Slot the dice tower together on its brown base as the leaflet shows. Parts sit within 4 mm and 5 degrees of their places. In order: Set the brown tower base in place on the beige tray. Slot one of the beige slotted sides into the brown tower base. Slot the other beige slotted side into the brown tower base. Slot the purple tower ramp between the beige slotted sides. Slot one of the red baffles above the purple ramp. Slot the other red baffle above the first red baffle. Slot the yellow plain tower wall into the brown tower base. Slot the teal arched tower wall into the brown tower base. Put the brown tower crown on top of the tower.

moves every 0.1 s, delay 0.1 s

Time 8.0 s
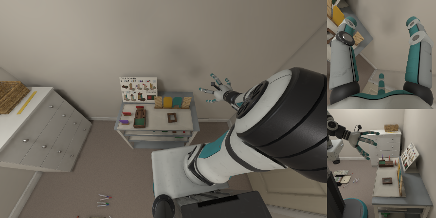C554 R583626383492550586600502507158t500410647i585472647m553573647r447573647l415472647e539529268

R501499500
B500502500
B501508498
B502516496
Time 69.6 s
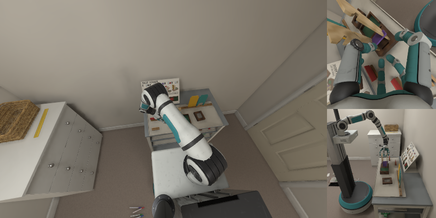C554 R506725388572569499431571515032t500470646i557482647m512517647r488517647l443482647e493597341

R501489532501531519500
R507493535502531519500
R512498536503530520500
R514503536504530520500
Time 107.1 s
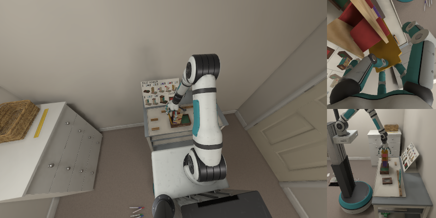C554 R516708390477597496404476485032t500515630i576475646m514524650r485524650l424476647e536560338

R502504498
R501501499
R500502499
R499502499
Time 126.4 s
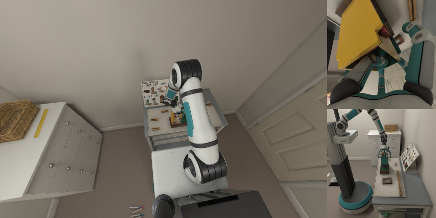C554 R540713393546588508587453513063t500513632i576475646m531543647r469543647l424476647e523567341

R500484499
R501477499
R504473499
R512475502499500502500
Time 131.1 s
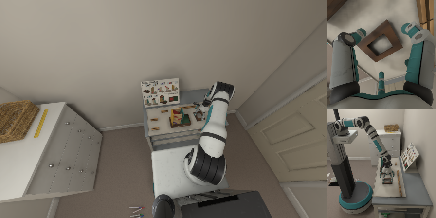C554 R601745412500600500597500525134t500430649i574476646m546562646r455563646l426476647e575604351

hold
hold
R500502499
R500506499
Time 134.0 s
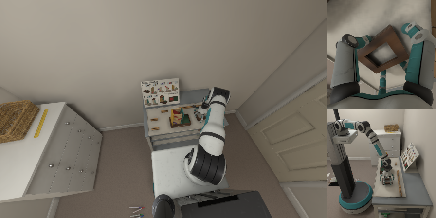C554 R601756411500600500597500526097t500449649i574476646m531550648r470551648l426476647e576614352

R495471496501488501500
R490459493500481502500
R483451490500475503500
R476447486500470504500
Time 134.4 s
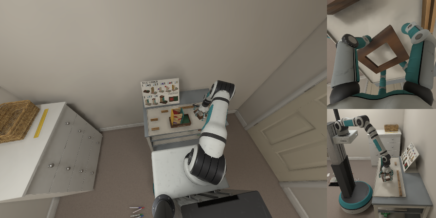C554 R597742410498600500588502547097t500450648i574476646m531550648r470551648l426476647e575602351

R470448483499468504500
R465450481499467504500
R461453480498466504500
R458456480497466504500
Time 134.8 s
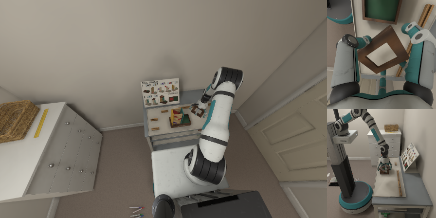C554 R584720402493600498556506583096t500450648i574476646m531550648r470551648l426476647e569579346

R456459480497467504500
R453461480497468504500
R451463481497470503500
R449466485497475502500
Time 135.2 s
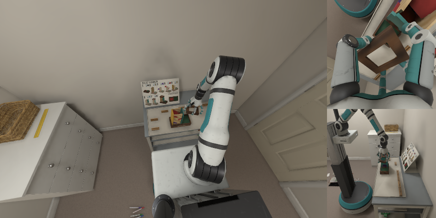C554 R564702394491599490509511599096t500451648i574476646m531550648r470551648l426476647e558563338

R447471489497482502500
R450480497498489501500
R456489505499495501500
R466500510
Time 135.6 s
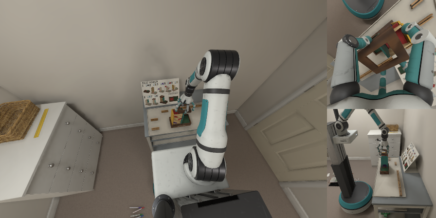C554 R543692391493599485485513598096t500451648i574476646m531550648r470551648l426476647e546554333

R477509512
R489513508
R497511503
R500507500
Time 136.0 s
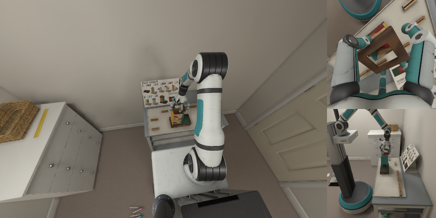C554 R534696395492598485485514598095t500452648i574476646m531550648r470551648l426476647e541558336

R501503499
hold
hold
hold
R503501496
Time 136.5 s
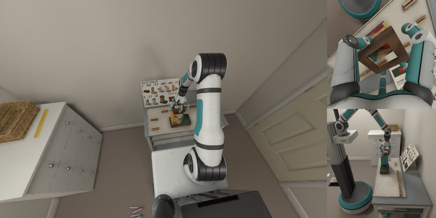C554 R534697395492599485485514598095t500452648i574476646m531550648r470551648l426476647e540559337

R505502493
R504505494501501500500
R503507496
R500506496
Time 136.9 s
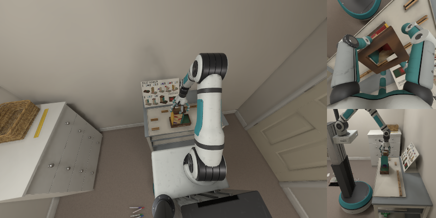C554 R535699394492599486486513598095t500452648i574476646m531550648r470551648l426476647e541559337

R498502496
R496500495
R496499495501500500500
R498500495503500500500
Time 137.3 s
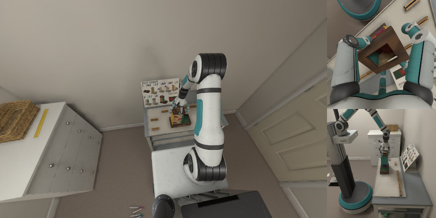C554 R534701392492599486486513598095t500452648i574476646m531550648r470551648l426476647e540559337

R500501495506500501500
R500502496508501501500
R501501496508501501500
R500501498506500500500
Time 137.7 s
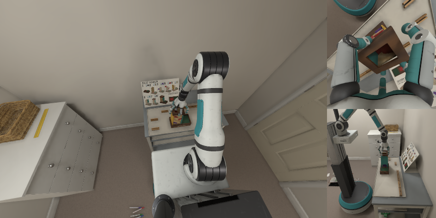C554 R533702391491599495487504599095t500452648i574476646m531550648r470551648l426476647e540557335

R499501500503500498500
R498502500501500495500
R498502499501500493500
R499501499501500494500
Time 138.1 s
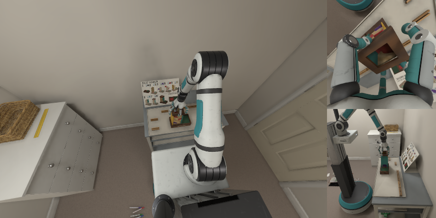C554 R532703391496600499487500599096t500452648i574476646m531551648r470552648l426476647e539556334

R501501499501500497500
R502500499501500499500
hold
hold
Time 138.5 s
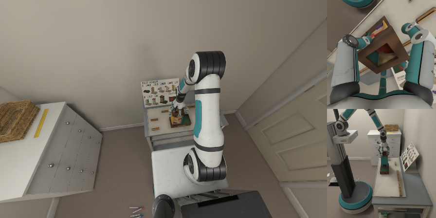C554 R533703391500600501487499599097t500451648i574476646m532552648r470553648l426476647e537556334

hold
hold
hold
R502499499
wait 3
R501501499
R501504499499500499500
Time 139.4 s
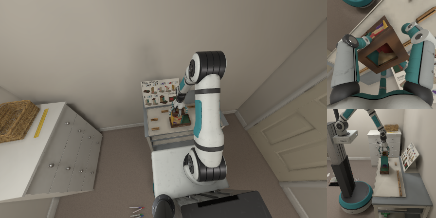C554 R533703391500600501487499599098t500451648i574476646m532552648r470553648l426476647e537556334

R501505500
R500504500
hold
hold
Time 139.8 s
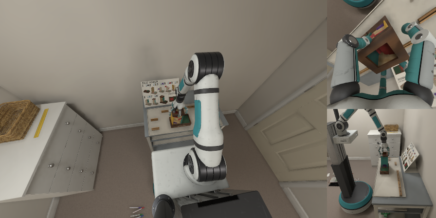C554 R533706391501600500487500599098t500451648i574476646m532552648r470553648l426476647e537557336

Rt500488499m507509500r493509500
Rt500471498m510514498r490514498
Rt500471497m511515497r489515497
Rt500471495m510513497r489513497
Rt500486498m506504500r493503499
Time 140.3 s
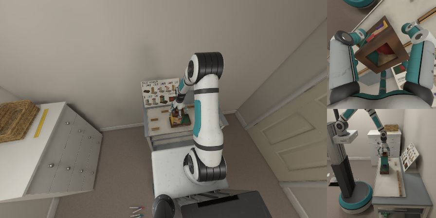C554 R533706391501600500487500599131t500428647i574476646m540563647r462564647l426476647e537557336

Rt500498501m503498501r496497501
Rt500506502m501495501r498494501
hold
hold
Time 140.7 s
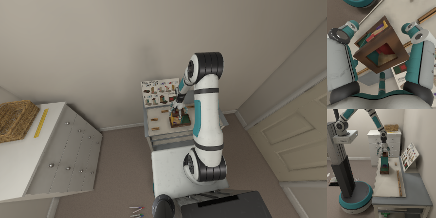C554 R533706391501600500487500599145t500418646i574476646m545565646r455566647l426476647e537557336

Rt500502500
Rr500499500
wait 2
R501497499
R501494499
R501488499
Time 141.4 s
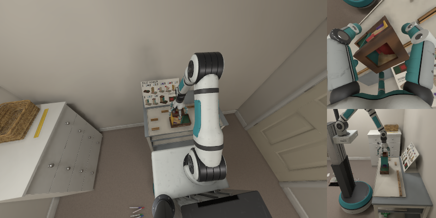C554 R533705391501600500487500599140t500423646i574476646m546564646r454563647l426476647e537557336

R501483498
R501478497
R501474494
R502472489
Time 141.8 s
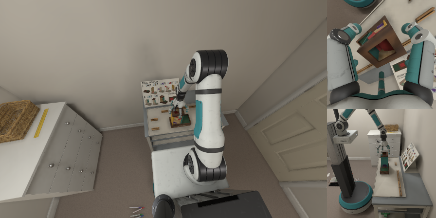C554 R533699391501600500487500599140t500423646i574476646m546564646r454563647l426476647e537553331

R504472483
R505472476
R505474472
R505478474
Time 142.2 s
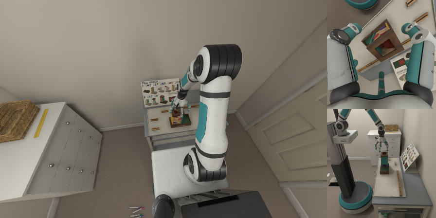C554 R534686384501600500487500599140t500423646i574476646m546564646r454563647l426476647e538544320

R505483479
R503489485
R502493491
R502496496
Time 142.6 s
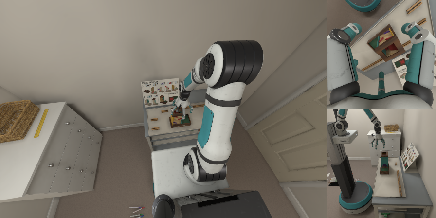C554 R535679376501600500487500599140t500423646i574476646m546564646r454563647l426476647e539538310

hold
hold
hold
hold
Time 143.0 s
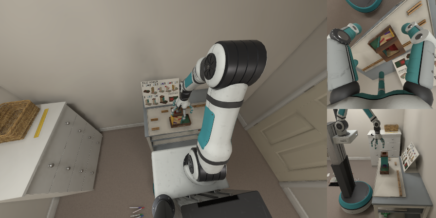C554 R535678375501600500487500599140t500423646i574476646m546564646r454563647l426476647e539537309

hold
hold
hold
hold
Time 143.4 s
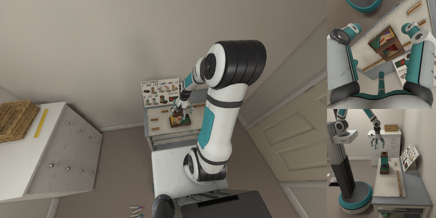C554 R535678375501600500487500599140t500423646i574476646m546564646r454563647l426476647e539537309

hold
hold
hold
hold
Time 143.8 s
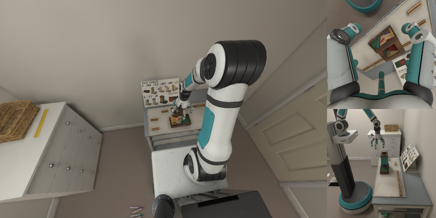C554 R535678375501600500487500599140t500423646i574476646m546564646r454563647l426476647e539537309

done
